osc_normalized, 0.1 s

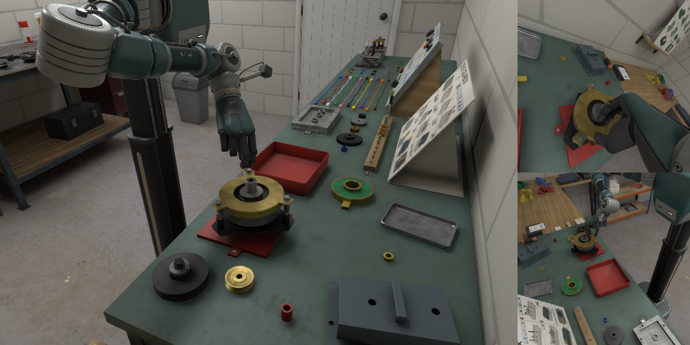R 384 -228 159, 0 1 -100, 68 -73 0, 21, tips 15 29 125, 23 64 125, 6 65 125, -10 40 66, -21 39 60. Base. Camera 712 -849 534, -37 78 -51, 91 42 -2

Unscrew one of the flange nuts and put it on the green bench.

[-0.007, 0.050, -0.032, 0.000, -0.001, -0.130, 0.56, 0.000, 0.000, 0.000, 0.000, 0.000, 0.000, 0.000, 0.000, 0.000, 0.000, 0.000, 0.000, 0.000, 0.000, 0.000, 0.000, 0.000, 0.000]
